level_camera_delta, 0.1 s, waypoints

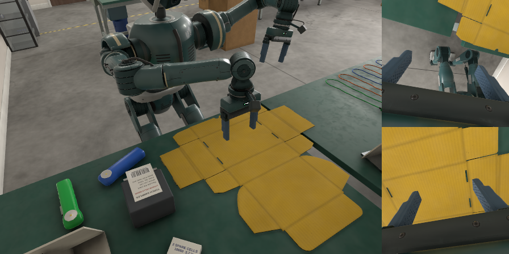R 126 512 595, 4 100 -7, -88 0 -48, 90. L 314 469 987, -19 96 -23, -81 -28 -52, 110. Base. Camera 1441, -3 64 77, 100 5 0

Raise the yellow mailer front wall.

R500500500501499501500 L493511496492509507500 B500500500
